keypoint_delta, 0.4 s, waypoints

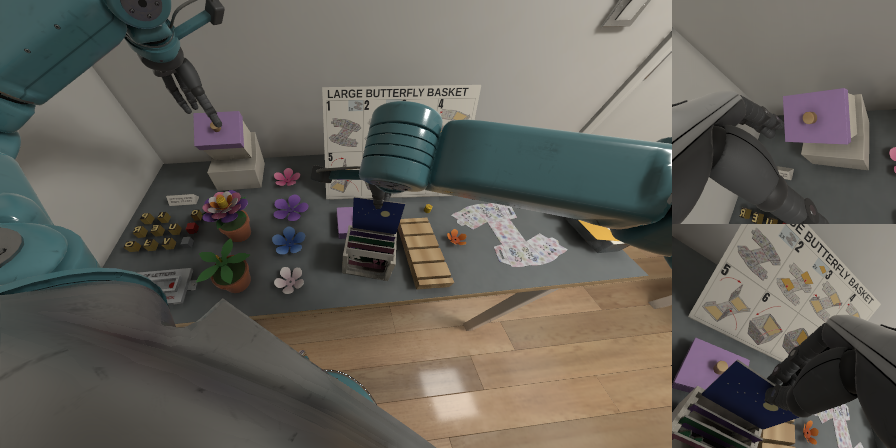R 85 317 303, 3 100 6, 30 -6 95, 0, tips 15 39 124, 21 51 126, 4 53 124. L -274 226 462, 14 99 6, 72 -6 -69, 96, tips 15 12 123, 21 -106 124, 4 -106 125. Base. Camera 510, 0 79 61, 100 0 0

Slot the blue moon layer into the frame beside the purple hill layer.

R500511500t501510497i499492497m500497498 L500500500 B500500500
